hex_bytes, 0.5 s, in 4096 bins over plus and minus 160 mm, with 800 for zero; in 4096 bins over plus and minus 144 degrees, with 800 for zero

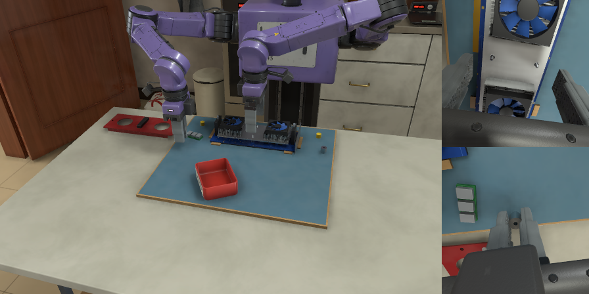R -143 563 937, 0 100 1, -24 1 -97, 15. L 73 537 967, 0 100 0, -29 0 -96, 94. Base. Camera 610, -3 54 84, 100 5 0

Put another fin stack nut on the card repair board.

7F780187C7F97FF80AFFF800800800800800800000800800800
